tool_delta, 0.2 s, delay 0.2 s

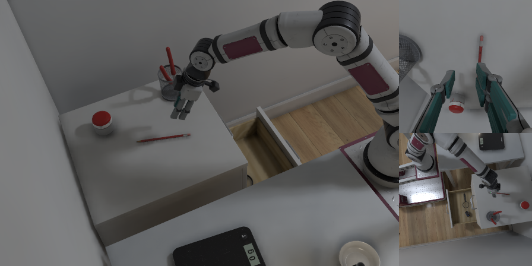R -140 1056 964, -39 92 7, 8 11 -99, 35. Camera 1902, -6 77 63, 100 7 0

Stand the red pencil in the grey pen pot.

R508524534491533499500
